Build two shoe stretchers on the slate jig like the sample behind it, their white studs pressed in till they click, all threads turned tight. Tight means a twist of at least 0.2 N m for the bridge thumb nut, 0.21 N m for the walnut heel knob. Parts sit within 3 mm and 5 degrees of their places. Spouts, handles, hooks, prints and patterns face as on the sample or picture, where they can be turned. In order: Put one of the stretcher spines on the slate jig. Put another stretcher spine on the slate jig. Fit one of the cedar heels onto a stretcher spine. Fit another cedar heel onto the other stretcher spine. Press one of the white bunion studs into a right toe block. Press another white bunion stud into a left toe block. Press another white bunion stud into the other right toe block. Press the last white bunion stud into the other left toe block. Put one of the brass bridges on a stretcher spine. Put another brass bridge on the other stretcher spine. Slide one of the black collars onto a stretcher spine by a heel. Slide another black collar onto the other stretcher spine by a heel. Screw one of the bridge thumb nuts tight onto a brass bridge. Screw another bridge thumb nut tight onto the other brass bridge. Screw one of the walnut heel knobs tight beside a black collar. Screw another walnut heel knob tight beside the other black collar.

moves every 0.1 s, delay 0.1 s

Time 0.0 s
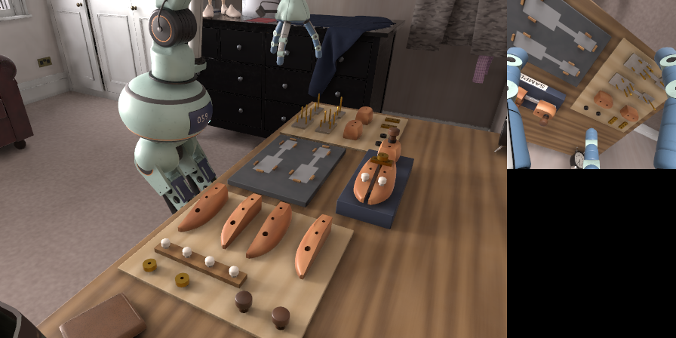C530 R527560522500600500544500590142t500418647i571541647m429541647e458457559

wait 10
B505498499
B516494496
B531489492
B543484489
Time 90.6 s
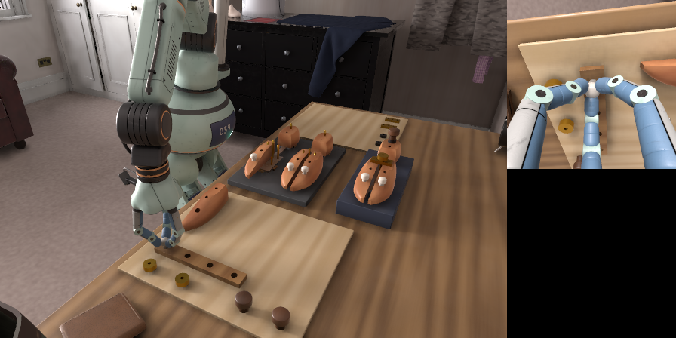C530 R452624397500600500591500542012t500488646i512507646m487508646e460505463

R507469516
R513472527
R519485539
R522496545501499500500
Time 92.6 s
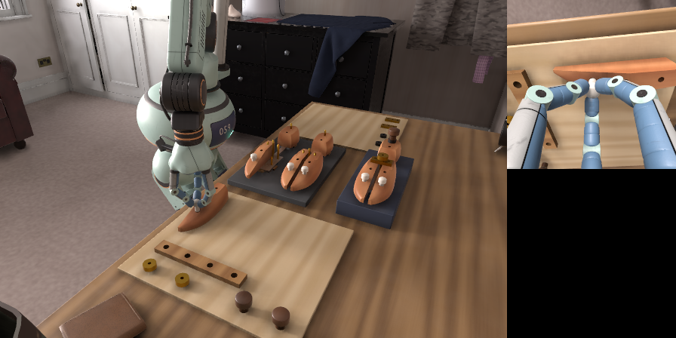C530 R465619423500600500590500543010t500489646i512507646m488508645e469487477

R500502500
R500501500
hold
hold
R500504500
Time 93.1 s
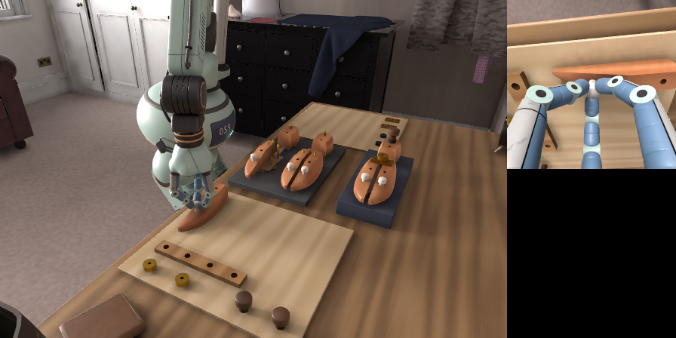C530 R465620423500600500590500543010t500489646i512507646m488508645e469488476

R500508500
R500510500
R500511500
R500514500
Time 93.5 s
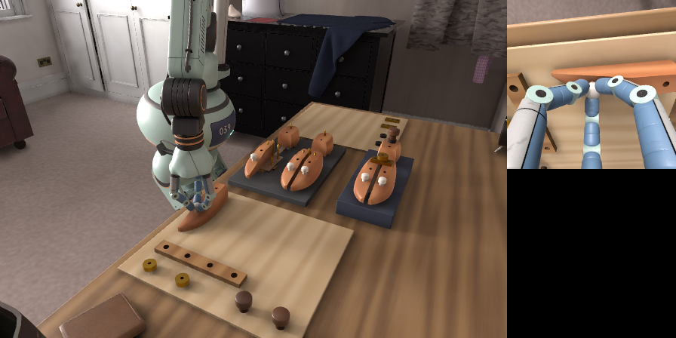C530 R465622423500600500590500543010t500489645i512506645m488508645e469489475

R500516500
hold
hold
R501505501
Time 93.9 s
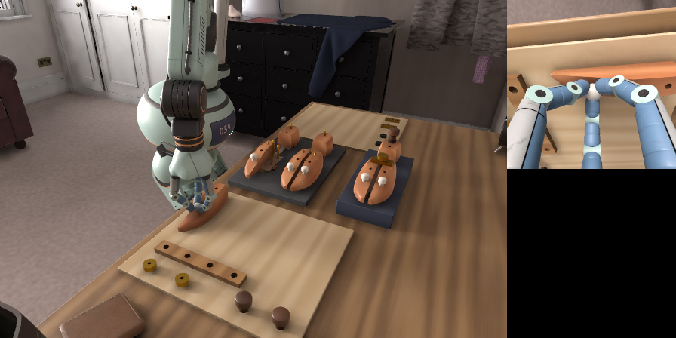C530 R465623423500600499590500543010t500489645i512507644m488508644e469489474

R501494501
R502478502
R503463505
R509460512
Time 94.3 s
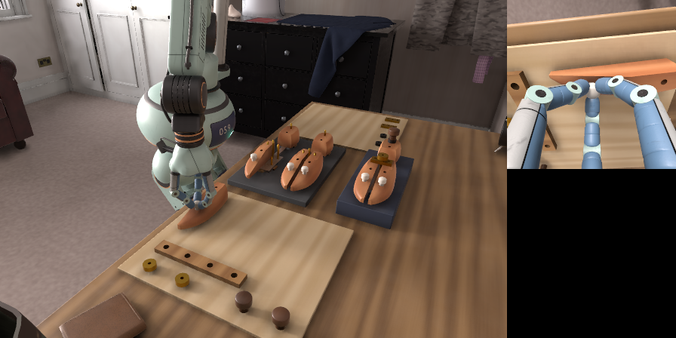C530 R466618423500600500590500543011t500489645i512506646m488508645e469486477

R515464518
R523474527501500500500
R530482535502500499500
R533489539
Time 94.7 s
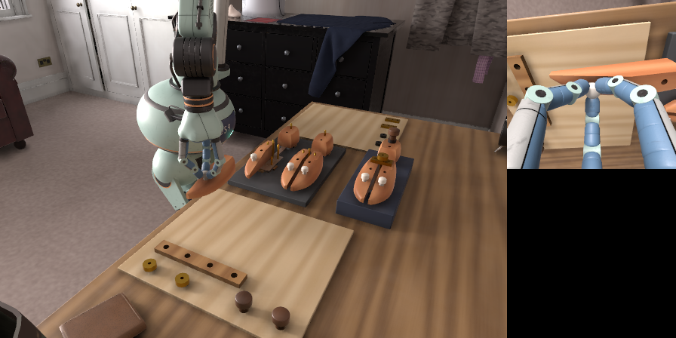C530 R472603431500600500590500543011t500489645i512506646m488508645e472475490

R533493540502500499500
R533495540
R534495540502499499500
R534495540502499498500i479489486m519488488
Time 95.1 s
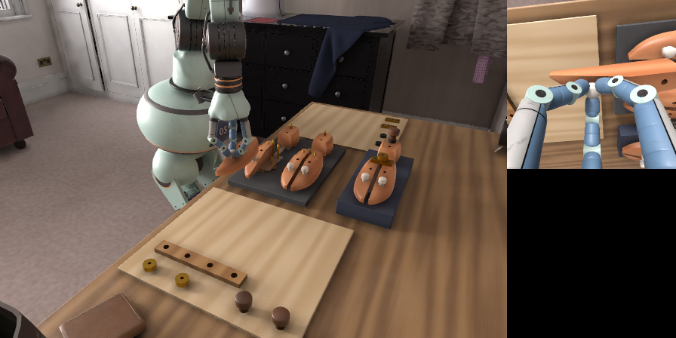C530 R487599448501600501590499543011t500489645i512506646m488508645e478468502

R533496539502500498500
R531499537502500499500
R526504531502500499500
R517510519
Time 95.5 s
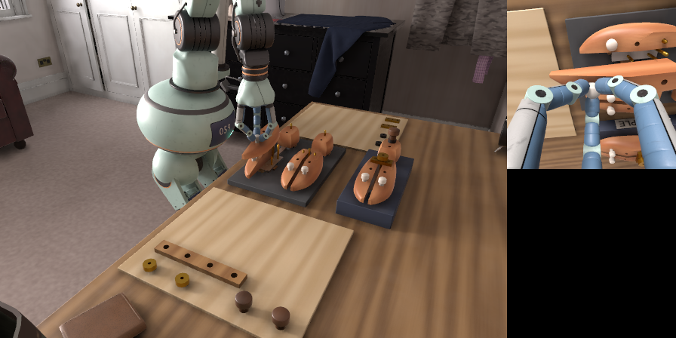C530 R502598465502600503590497543010t500489645i512506646m488508645e482464512

R506513506
R501510501
hold
hold
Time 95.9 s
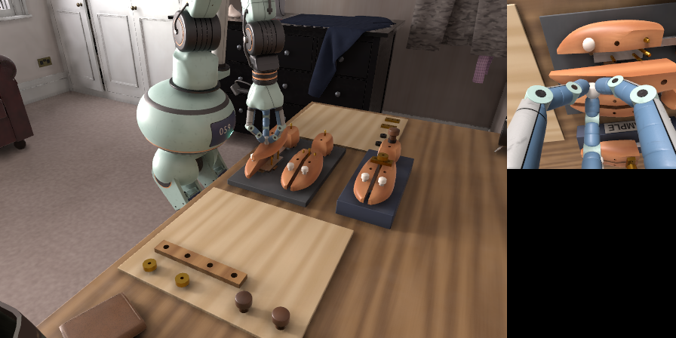C530 R507602470503600504590496543010t500489645i512506646m488508645e485466511

hold
R500504501500501501500
R500508501499501501500
R500509501499501501500
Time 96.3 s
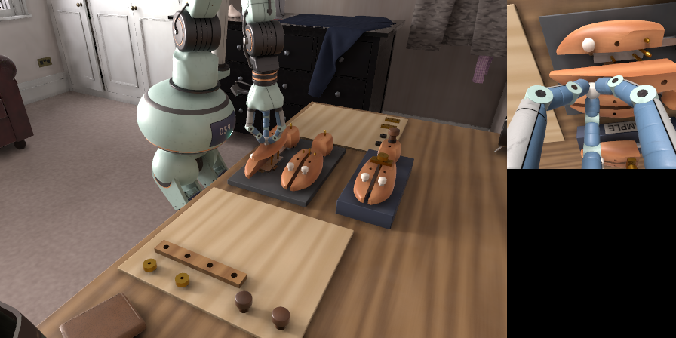C530 R507603471502600504590496543010t500489645i512506646m488508645e485466510

R500508500
R500507500
R500505500
hold
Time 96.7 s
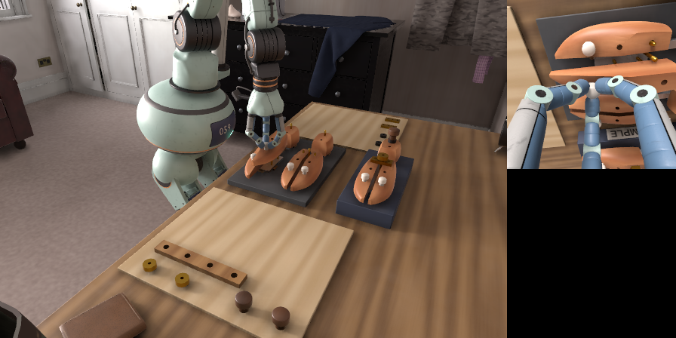C530 R507607471501600503591497542010t500489645i512506646m488508645e487468508

hold
R500500500
hold
hold
R500504500
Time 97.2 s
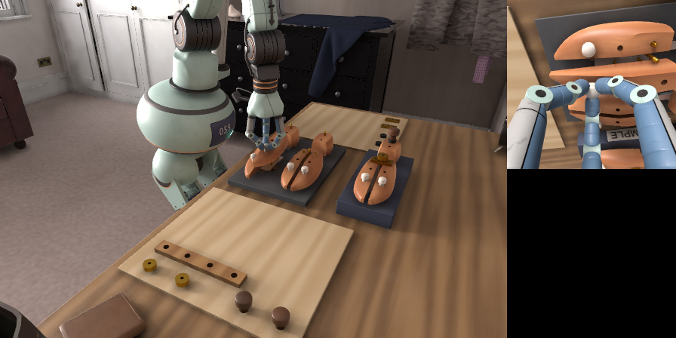C530 R507607471501600503591497542010t500489645i512506646m488508645e488468507

R500508500
R500511500
R500513500
R501514500
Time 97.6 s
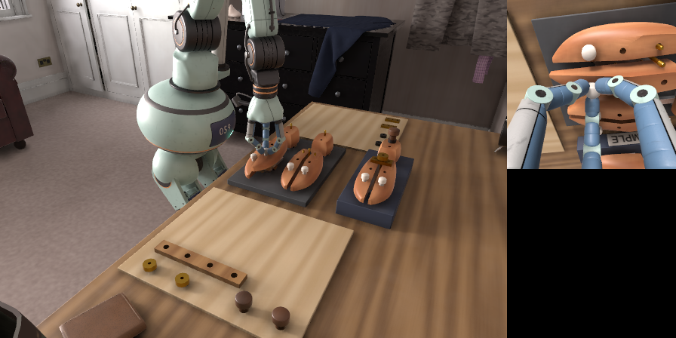C530 R507611471501600503591497542010t500489645i512506646m488508645e489470505

R501514500
R500511500
R500507500
hold
